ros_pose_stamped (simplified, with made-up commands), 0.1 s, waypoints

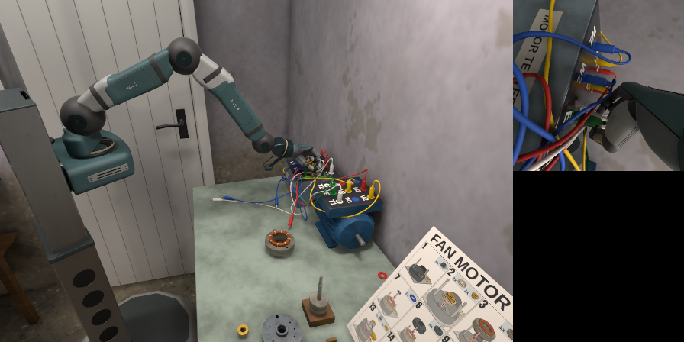R 668 -405 135, 26 -80 -54, 96 24 10, 0, tips 16 36 105, 19 57 108, 7 45 63. Base. Camera -112 -967 657, 56 67 -49, 75 -66 -3
pose: {position: {x: 0.6676, y: -0.4055, z: 0.1354}, orientation: {x: 0.558, y: 0.679, z: -0.256, w: 0.402}}
gripper: {position: 0.0000}
thumb: {thumb_x: 0.0160, thumb_y: 0.0362, thumb_z: 0.1052}
index: {index_x: 0.0185, index_y: 0.0566, index_z: 0.1077}
middle: {middle_x: 0.0066, middle_y: 0.0446, middle_z: 0.0630}
base: {forward: 0.0000, left: 0.0000, turn_left: 0.000}

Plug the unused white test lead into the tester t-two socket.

pose: {position: {x: 0.6665, y: -0.4060, z: 0.1304}, orientation: {x: 0.554, y: 0.683, z: -0.256, w: 0.402}}
thumb: {thumb_x: 0.0196, thumb_y: 0.0530, thumb_z: 0.0953}
index: {index_x: 0.0225, index_y: 0.0396, index_z: 0.0967}
middle: {middle_x: 0.0066, middle_y: 0.0446, middle_z: 0.0629}
base: {forward: -0.0001, left: 0.0000, turn_left: -0.001}
